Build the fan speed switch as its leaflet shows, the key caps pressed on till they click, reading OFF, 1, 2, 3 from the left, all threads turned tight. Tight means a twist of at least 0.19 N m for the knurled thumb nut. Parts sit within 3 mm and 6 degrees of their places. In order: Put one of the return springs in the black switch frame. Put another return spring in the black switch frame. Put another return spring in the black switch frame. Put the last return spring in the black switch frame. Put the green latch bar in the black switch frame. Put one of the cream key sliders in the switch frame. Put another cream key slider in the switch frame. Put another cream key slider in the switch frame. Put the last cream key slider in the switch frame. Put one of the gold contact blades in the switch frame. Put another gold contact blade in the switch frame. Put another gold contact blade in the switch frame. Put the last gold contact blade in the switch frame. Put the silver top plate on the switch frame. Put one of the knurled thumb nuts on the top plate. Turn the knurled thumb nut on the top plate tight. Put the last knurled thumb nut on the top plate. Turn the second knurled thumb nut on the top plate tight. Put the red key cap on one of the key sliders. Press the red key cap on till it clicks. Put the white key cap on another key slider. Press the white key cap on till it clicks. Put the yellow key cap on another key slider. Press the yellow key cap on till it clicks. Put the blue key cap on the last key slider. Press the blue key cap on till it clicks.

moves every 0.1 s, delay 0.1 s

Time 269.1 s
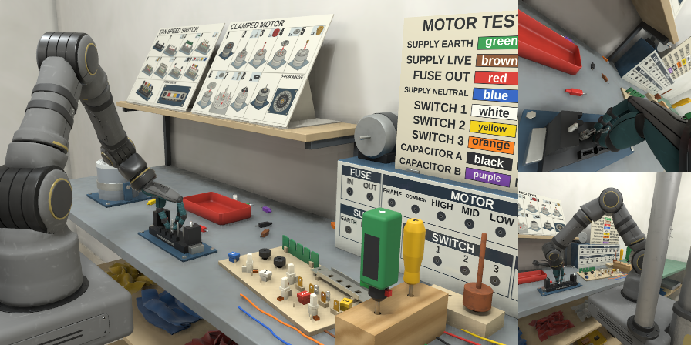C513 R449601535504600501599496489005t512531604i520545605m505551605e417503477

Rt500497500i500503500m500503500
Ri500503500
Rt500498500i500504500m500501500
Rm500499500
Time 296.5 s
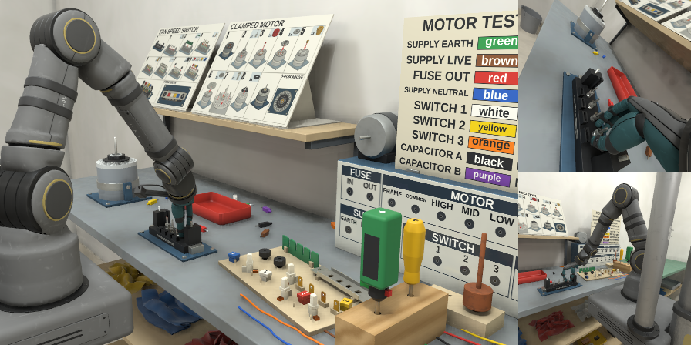C513 R458601524499600504511496599013t513526605i520552606m506553606e423495461

R505470498500502500500
R516462495499506500500
R529458490499511500500
R543462485499517500500
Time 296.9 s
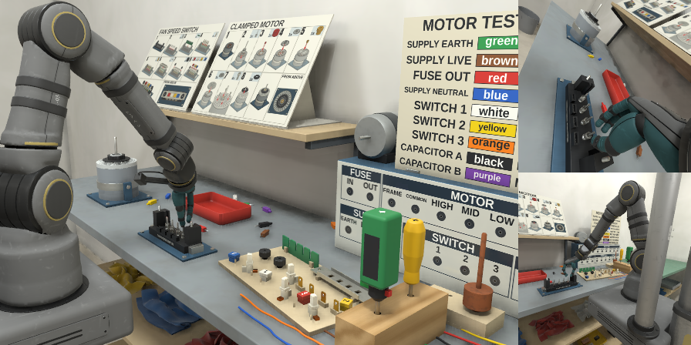C513 R459593524499600504513496599013t513526604i520552606m506553605e420492455

R553469482499522500500
R560479480499524500500
R563487480499526500500
R564494479499526500500
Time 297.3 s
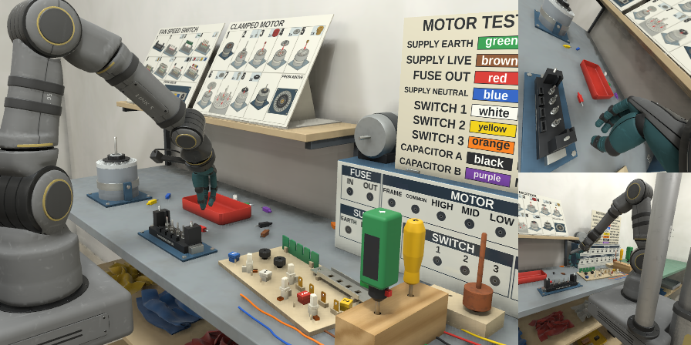C513 R474582519499600503533497594013t513526604i520552606m506553605e420491449

R564499479499526500500
R564504478499526500500
R564508478499526500500
R563513479499526500500
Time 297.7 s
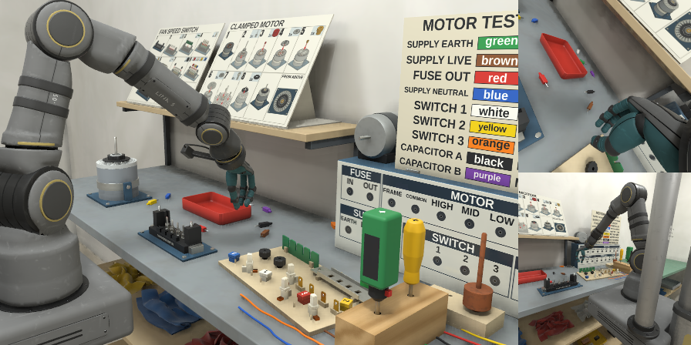C513 R494581512499600502558499581013t513526604i520552606m506553605e424493455

R561518479498525500500
R557524481499523499500e526524534
R550528483499520499500e526525530
R536527488499515499500
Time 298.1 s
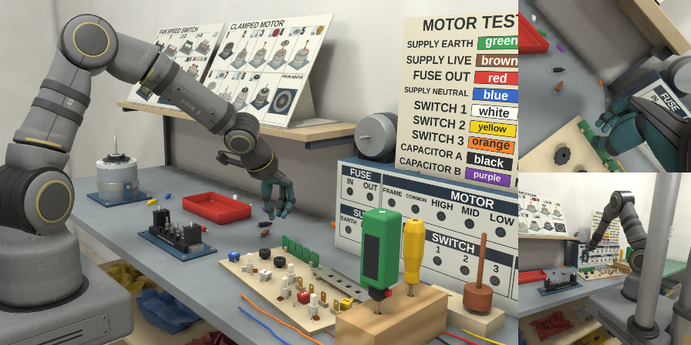C513 R513586506499600501578500562014t513526604i520552606m506553605e432499465

R522523493
R511516496500505499500
hold
hold
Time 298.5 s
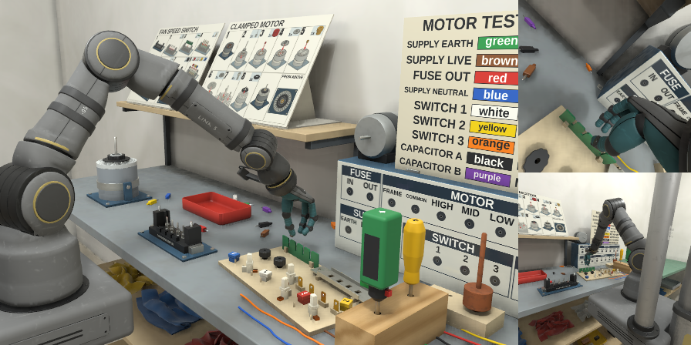C513 R523594502500600500586501552014t513526604i520552606m506553605e438504471

hold
hold
hold
hold
R501506500
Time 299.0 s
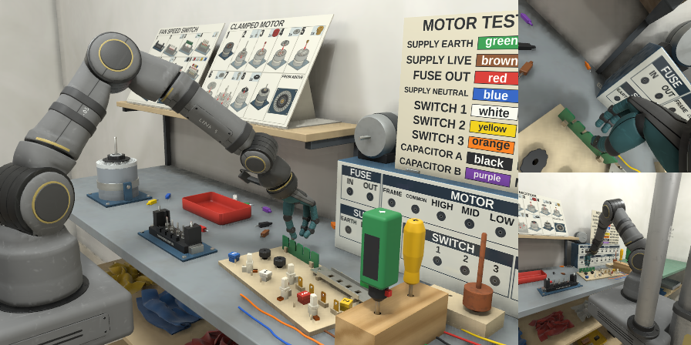C513 R523594502500600500586500551014t513526604i520552606m506553605e438505471

R502513500
R502518500
R501519500
R500514500
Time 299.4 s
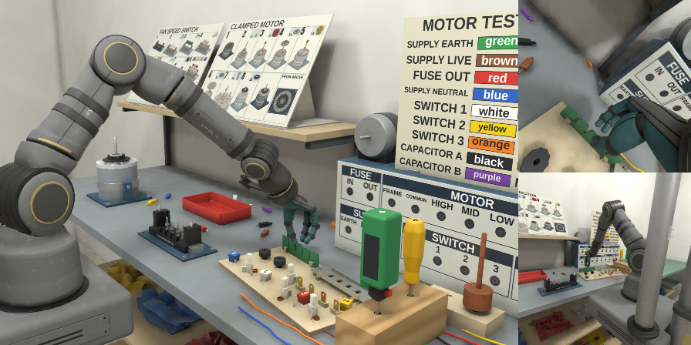C513 R523598502500600500586500551014t513526604i520552606m506553605e440506471

hold
hold
hold
hold
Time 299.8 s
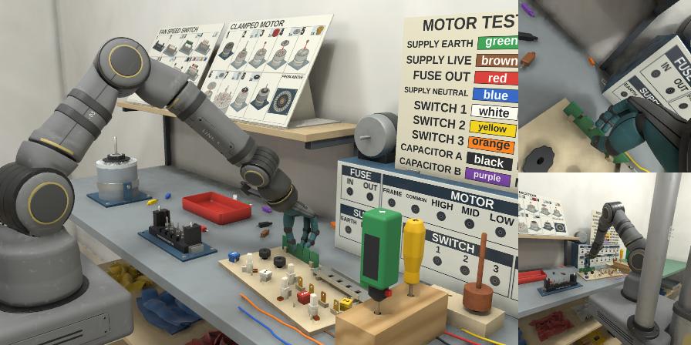C513 R523601502500600500586500551014t513526604i520552606m506553605e442507471

Rt500502500i500496499m500498500
Rt500504500i500493499m500496500
Rm500496500
Rt500504500i499495500m500496500
Rt500503500i499496500m500495500
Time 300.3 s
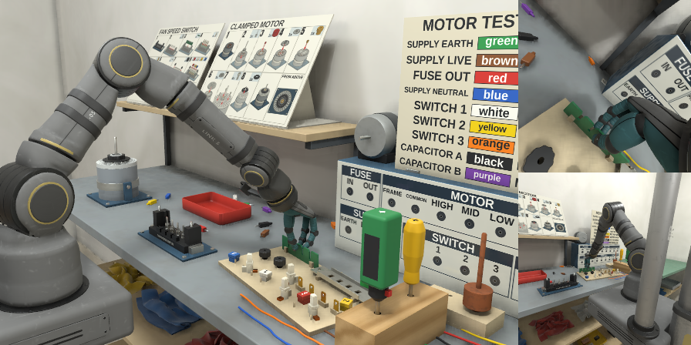C513 R523601502500600500586500551005t513530604i520546605m506549605e442507471

Rt500503500i500496500
Rt500504500i500501500m500495500
Rt500502499i499498499m500499499
Rt501507497i498495498m499498498
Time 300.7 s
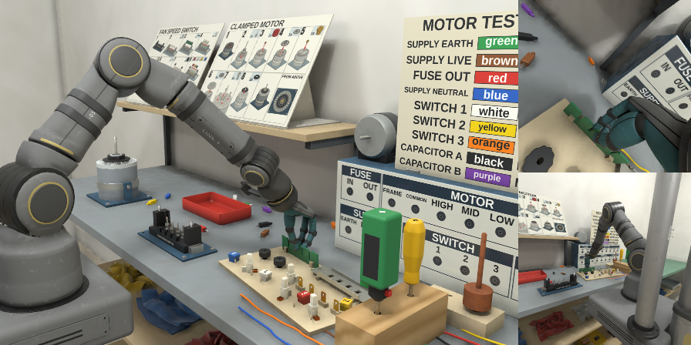C513 R523601502500600500586500551001t513532605i520545606m506545606e442507471

Rt501512495i498492497m499496497
R501499500m499495497
R501494500
R500489500
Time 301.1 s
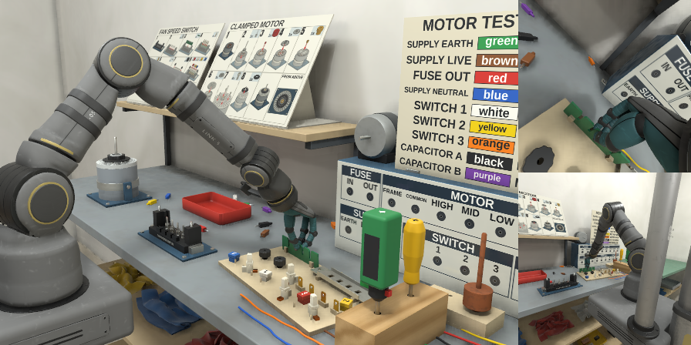C513 R523601502500600500586500551000t513533604i520544605m505544604e442507471

R498481501m500496498
R494474502
R483468507501499500500
R470466513501498499500
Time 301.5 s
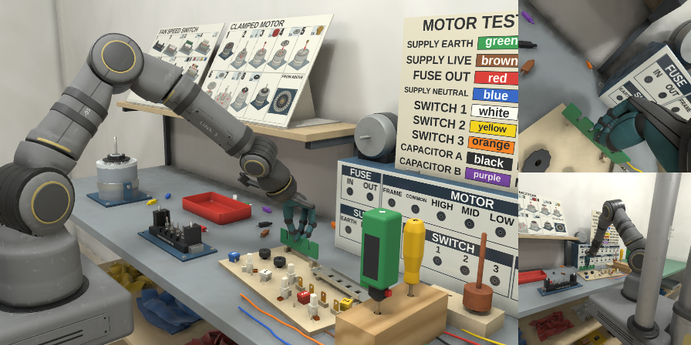C513 R522595503500600500586500551000t513533604i520544605m505544604e439505471

R456469520501497499500
R446474524501497498500
R440481526502497498500
R437486528502496498500
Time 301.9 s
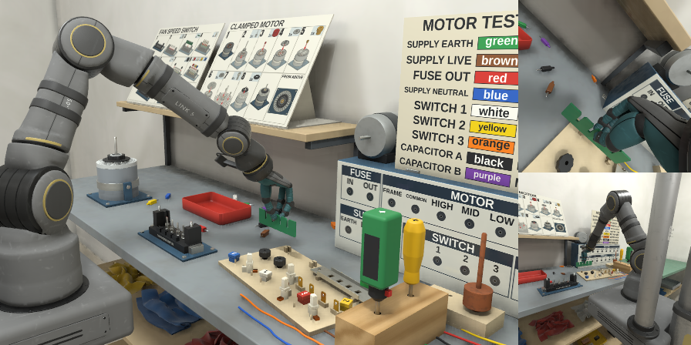C513 R509585509502600501585497553000t513533604i520544605m505544604e427499468

R435491528502496499500
R435494529502496499500e453496494
R435497529501496499500e451500498
R434499530501496498500e448505501
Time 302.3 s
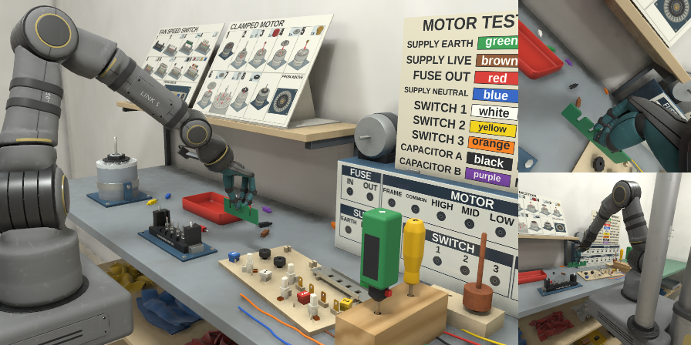C513 R489582518504600504582494556000t513533604i520544605m505544604e413495463

R434501530502496498500e447508502
R435502530502496498500
R439505528502496498500
R445507524501496498500
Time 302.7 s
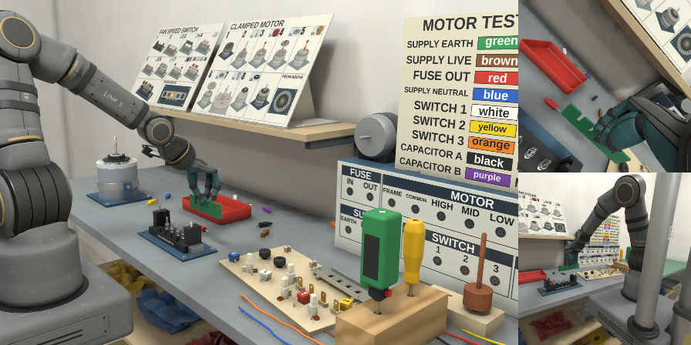C513 R468583528507600506580491560000t513533604i520544605m505544604e397497464

R458508518501497498500
R472509512
R485507506
R494504503
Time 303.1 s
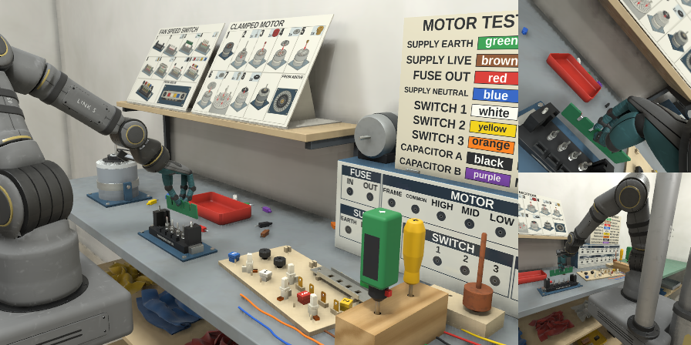C513 R455586533509599507578489562000t513533604i520544605m505544604e384502465

hold
hold
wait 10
R502500500500501502500
R503500500499502504500
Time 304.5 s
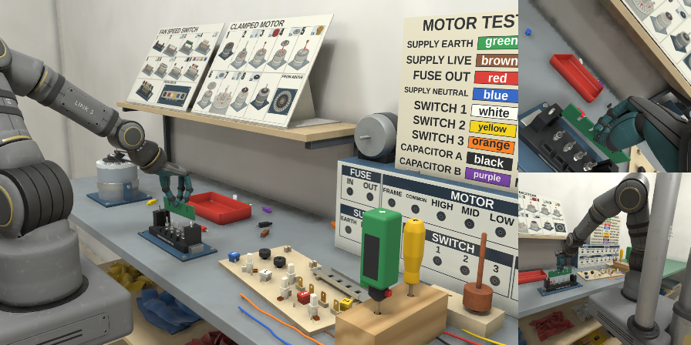C513 R454586534509599507578489562000t513533604i520544605m505544604e383503465

R503502501499503505500
R503503501499503505500t501511496i498492497m500496499
hold
hold
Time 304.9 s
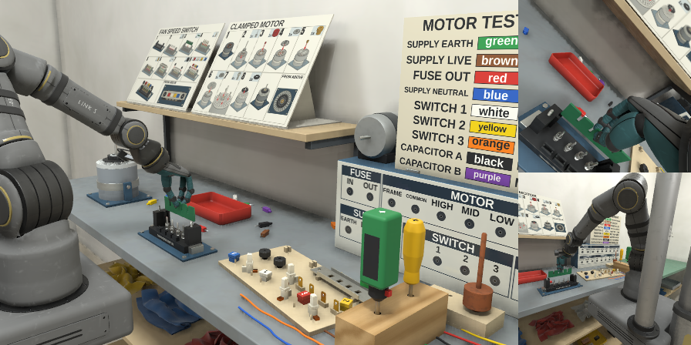C513 R454587534505600506580493560000t513533604i520543605m505545605e384503466

hold
R501500499500500501500
hold
hold
